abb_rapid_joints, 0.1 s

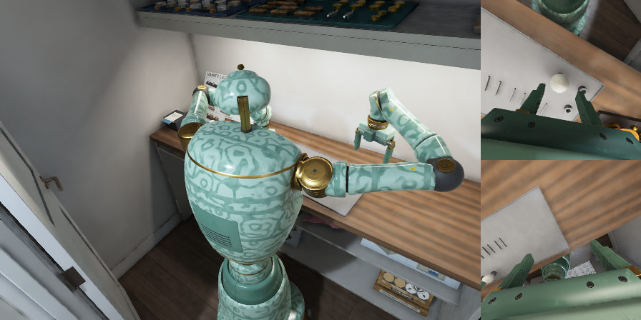R joints 127 74 -97 124 -118 130 -153, 370 -336 1087, -2 0 -100, -39 -92 1, 110. L joints 105 37 -101 126 120 -99 -53, 377 126 943, -1 2 -100, -14 99 2, 59. Torso joints 296. Base. Camera -541 -443 1772, 62 48 -63, 54 -84 -10
T_ROB_R: MoveAbsJ [127.2,74.4,-96.9,123.8,-118.3,129.8,-152.7], vmax, fine, tool0;
T_ROB_R: g_MoveTo 110.0;
T_ROB_L: MoveAbsJ [104.6,37.1,-100.8,126.0,119.8,-98.9,-52.9], vmax, fine, tool0;
T_ROB_L: g_MoveTo 59.1;
Set_torso [295.7];
Set_base [0.0,0.0,0.0];

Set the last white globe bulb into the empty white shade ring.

T_ROB_L: MoveAbsJ [103.7,37.2,-100.9,125.8,119.0,-98.4,-53.0], vmax, fine, tool0;
Set_base [0.0,0.2,0.0];
